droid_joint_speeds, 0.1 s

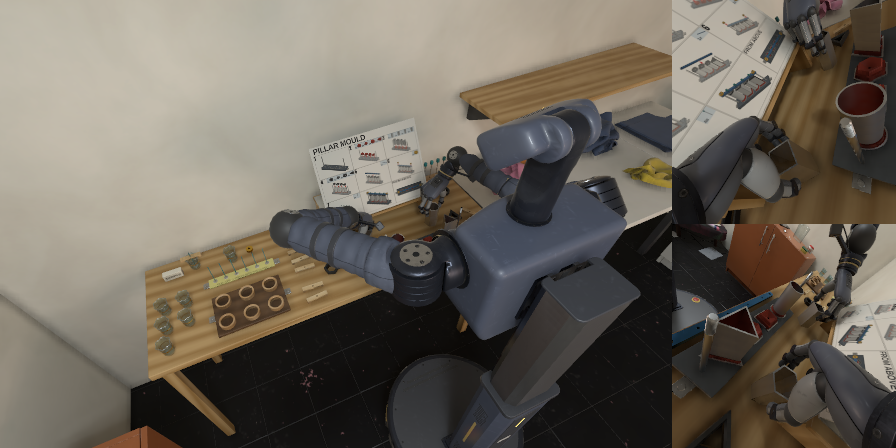R joints 40 22 -30 64 72 -90 -84, 554 -172 76, 0 -1 -100, -18 98 -1, 55, tips 15 11 124, 24 82 125, 7 82 125, -9 40 66, -21 39 60. L joints 84 39 -123 94 55 -20 36, 542 126 77, 0 0 -100, -70 71 0, 55, tips 15 -12 124, 24 -82 125, 6 -82 125, -10 -40 66, -21 -39 59. Torso joints 794. Base. Camera -286 486 1097, 66 -20 -72, -37 -93 -8

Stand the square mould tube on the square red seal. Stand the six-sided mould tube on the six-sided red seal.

[0.01, 0.00, 0.00, -0.02, 0.00, 0.00, -0.01, 0.51, -0.001, 0.058, 0.000, 0.000, -0.092, 0.000, 0.000, -0.081, 0.000, 0.000, 0.000, 0.000, 0.000, 0.000, 0.000, 0.08, -0.07, -0.10, -0.02, 0.11, 0.00, -0.11, 0.53, -0.001, -0.091, 0.000, 0.001, 0.089, 0.000, 0.000, 0.078, 0.000, 0.000, 0.000, 0.000, 0.000, 0.000, 0.000, 0.000, 0.000, 0.000, 0.00]
